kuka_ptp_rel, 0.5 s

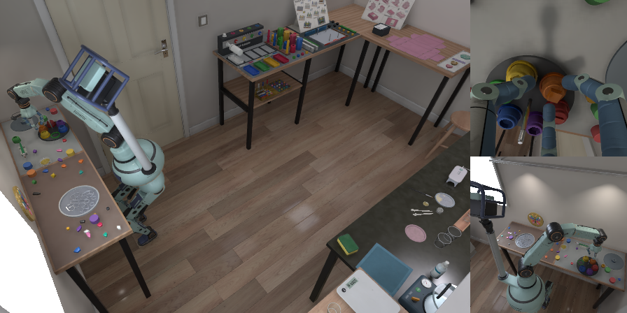R joints 56 28 79 10 67 42, 312 -458 83, 0 0 -100, -20 -98 0, 42, tips 0 -27 146, 24 14 146, -27 17 149. Torso joints 151. Base. Camera 248 1534 1411, -42 -56 -71, -80 60 1

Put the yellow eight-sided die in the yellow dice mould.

PTP_REL {A1 -7.66, A2 -11.75, A3 17.27, A4 -0.06, A5 -6.76, A6 11.89}
GRIP(40.0)
SET_middle({middle_x 3.6, middle_y -2.5, middle_z -2.2})
